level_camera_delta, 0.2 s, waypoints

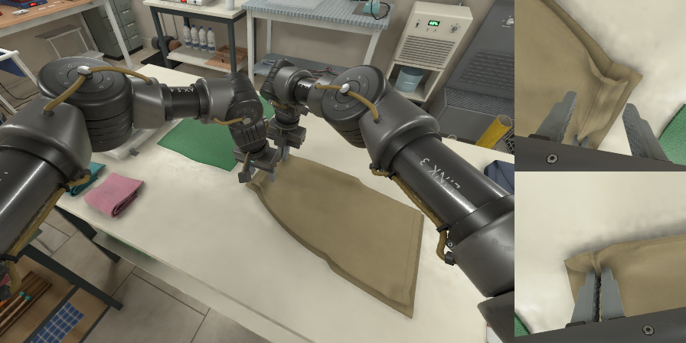R 83 555 567, 0 100 1, 87 0 -49, 5. L 14 530 469, 18 96 20, -88 6 48, 56. Base. Head -5 48. Camera 1436, 0 74 67, 100 0 0

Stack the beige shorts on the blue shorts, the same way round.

R500500500500500500495 L500506500500500500500 B500500500 E500500
